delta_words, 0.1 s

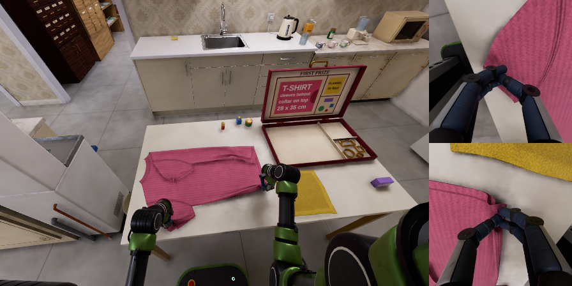R 257 801 408, 0 100 0, 38 0 -92, 0, tips 0 -5 145, 12 6 147, -12 4 146. L -206 799 238, 0 100 0, 16 0 99, 0, tips 0 -2 143, 12 2 145, -12 -2 145. Base. Head -6 49. Camera 847, 0 75 66, 100 0 0

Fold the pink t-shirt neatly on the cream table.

R right 0t500528481i500476487m500479488 L right 6 down 1 away 6 cw 1t500506498i500493498m500494499 B500500500
